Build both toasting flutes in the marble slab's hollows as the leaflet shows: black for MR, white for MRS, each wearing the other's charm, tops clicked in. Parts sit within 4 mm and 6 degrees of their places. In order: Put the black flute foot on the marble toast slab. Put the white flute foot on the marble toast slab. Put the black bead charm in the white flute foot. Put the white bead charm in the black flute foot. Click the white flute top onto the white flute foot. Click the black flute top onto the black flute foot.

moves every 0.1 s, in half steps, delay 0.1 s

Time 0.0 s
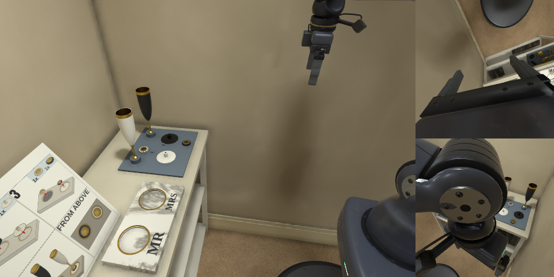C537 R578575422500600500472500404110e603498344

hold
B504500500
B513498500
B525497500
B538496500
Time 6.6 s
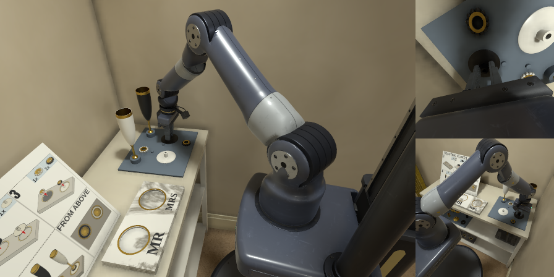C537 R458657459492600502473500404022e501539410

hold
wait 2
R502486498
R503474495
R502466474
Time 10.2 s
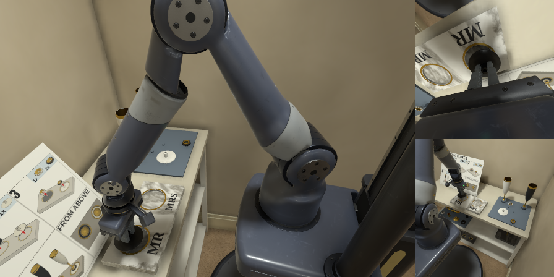C537 R448647339492600503473500404015e494516343

hold
R501500504
R502500502
hold
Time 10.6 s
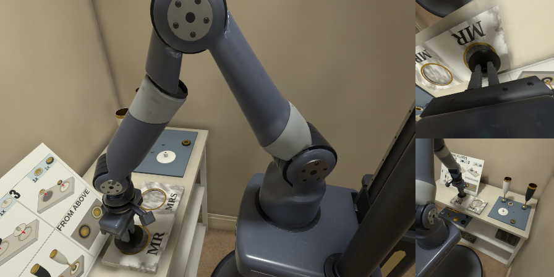C537 R448648339492600503473500404015e494516343

hold
R505496507
R508494512
R506496511
R504500509
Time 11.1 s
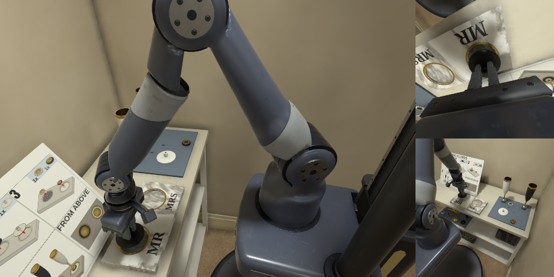C537 R448647341492600503473500404015e495515344

hold
hold
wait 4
R504510501
R508520500
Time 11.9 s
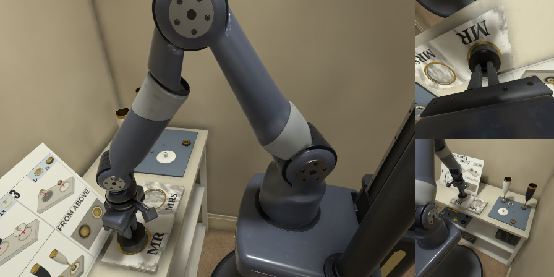C537 R449647342492600503473500404015e495515344

R506522499
R504522499
R502520500
R502516500
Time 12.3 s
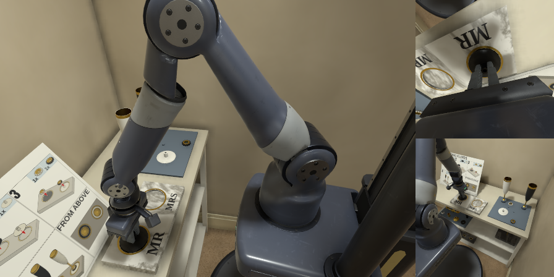C537 R450653341492600503473500404015e492518344

hold
hold
hold
R502500502500500500519
hold
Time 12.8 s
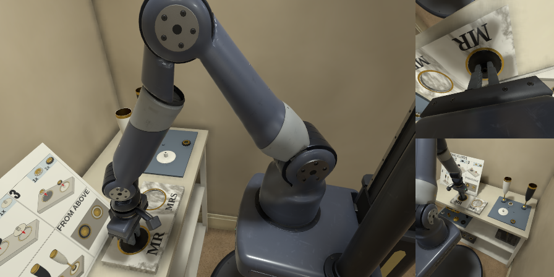C537 R450654341492600503473500404015e490519343

hold
hold
hold
hold
